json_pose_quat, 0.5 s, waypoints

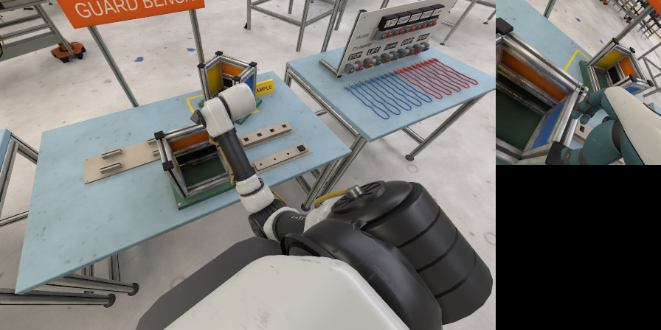R 492 -256 268, 0 0 -100, 98 -19 0, 43, tips 16 18 126, 24 76 126, 6 76 125, -10 40 66, -21 39 60. Base. Head -35 55. Camera 51 -45 766, 47 -33 -82, -57 -82 0
{"arm": {"position": [0.492, -0.256, 0.268], "rotation": [0.000, -0.771, -0.637, 0.002], "gripper": 0.043, "thumb": [0.016, 0.018, 0.126], "index": [0.024, 0.076, 0.126], "middle": [0.006, 0.076, 0.125], "ring": [-0.010, 0.040, 0.066], "little": [-0.021, 0.039, 0.060]}, "base": [0.000, 0.000, 0.000], "head": [-0.609, 0.959]}

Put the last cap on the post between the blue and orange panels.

{"arm": {"position": [0.491, -0.259, 0.274], "rotation": [-0.001, -0.770, -0.637, 0.001], "thumb": [0.015, 0.017, 0.124], "middle": [0.006, 0.076, 0.126]}, "head": [-0.608, 0.959]}
